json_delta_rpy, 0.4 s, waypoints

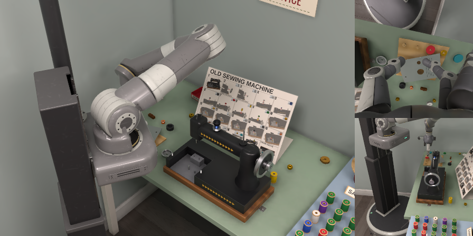R 167 381 121, -5 -4 -100, -61 79 0, 44, tips 0 -35 176, 30 125 157, 0 33 178, -30 124 157. Base. Camera -83 -1069 1321, 24 75 -62, 95 -32 -2

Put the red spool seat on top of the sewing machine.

{"arm": {"position": {"x": -54.6, "y": 52.7, "z": -58.1}, "rotation": {"roll": 2.5, "pitch": -2.7, "yaw": 17.1}, "thumb": {"thumb_x": 0.0, "thumb_y": -0.1, "thumb_z": -0.1}, "index": {"index_x": 0.0, "index_y": 0.3, "index_z": -0.3}, "middle": {"middle_x": 0.0, "middle_y": 0.1, "middle_z": -0.1}, "ring": {"ring_x": 0.0, "ring_y": 0.1, "ring_z": -0.1}}}
